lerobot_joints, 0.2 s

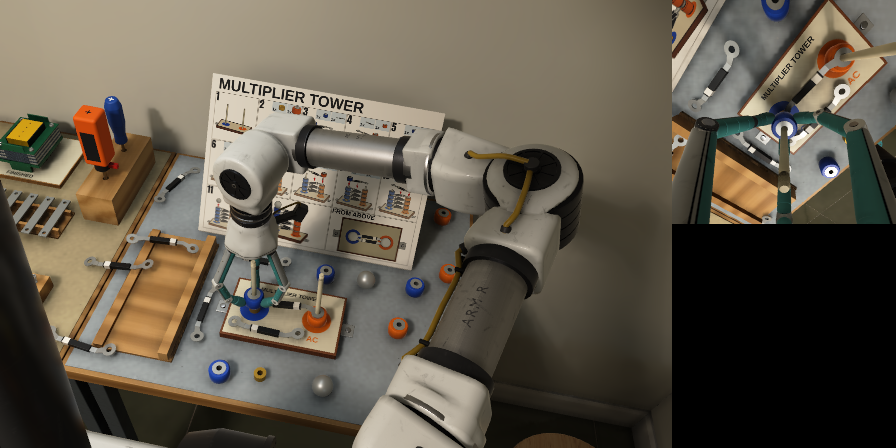R joints 112 24 -111 102 -79 74 63, 476 1 53, 0 0 -100, -98 -18 0, 27, tips 0 -20 199, 17 10 200, -18 11 199. Torso joints 269. Base. Camera -75 -163 870, 67 5 -74, 17 -98 9
{"j1.pos": 111.8, "j2.pos": 24.4, "j3.pos": -110.9, "j4.pos": 101.7, "j5.pos": -79.0, "j6.pos": 73.6, "j7.pos": 62.9, "grip.pos": 16, "thumb_x.pos": 0.0, "thumb_y.pos": -20.0, "thumb_z.pos": 199.3, "index_x.pos": 17.0, "index_y.pos": 9.9, "index_z.pos": 199.6, "middle_x.pos": -17.8, "middle_y.pos": 10.6, "middle_z.pos": 198.8, "t1.pos": 269.1, "forward.pos": 0.0, "left.pos": 0.0, "turn_left.pos": 0.0}

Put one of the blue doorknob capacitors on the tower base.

{"j1.pos": 111.2, "j2.pos": 24.3, "j3.pos": -111.2, "j4.pos": 101.6, "j5.pos": -79.6, "j6.pos": 73.1, "j7.pos": 63.0, "grip.pos": 7, "thumb_x.pos": 0.0, "thumb_y.pos": -13.2, "thumb_z.pos": 197.4, "index_x.pos": 6.0, "index_y.pos": 2.9, "index_z.pos": 195.5, "middle_x.pos": -9.9, "middle_y.pos": 6.8, "middle_z.pos": 195.9, "t1.pos": 269.1, "forward.pos": 0.0, "left.pos": 0.0, "turn_left.pos": 0.0}
